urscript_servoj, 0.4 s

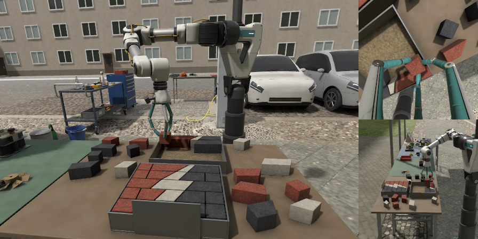R joints 84 114 -111 118 -102 65 0, 205 -504 93, 0 0 -100, -99 -11 0, 39, tips 0 -30 199, 14 8 199, -27 16 199. Torso joints 473. Base. Camera 1026 -657 404, -92 26 -28, 28 96 -2
servoj([1.4585, 1.9861, -1.9436, 2.0606, -1.7738, 1.1322, 0.0014])
rq_move(199)
set_thumb([0.000, -0.030, 0.199])
set_index([0.014, 0.008, 0.199])
set_middle([-0.027, 0.016, 0.199])
set_torso([0.473])
set_base([0.000, 0.000, 0.0000])

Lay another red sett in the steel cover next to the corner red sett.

servoj([1.4554, 1.9714, -2.0119, 2.0371, -1.8033, 1.0639, 0.0062])
rq_move(221)
set_thumb([0.000, -0.016, 0.195])
set_index([-0.001, -0.002, 0.193])
set_middle([-0.008, 0.003, 0.193])
set_torso([0.472])
set_base([0.000, 0.000, -0.0001])
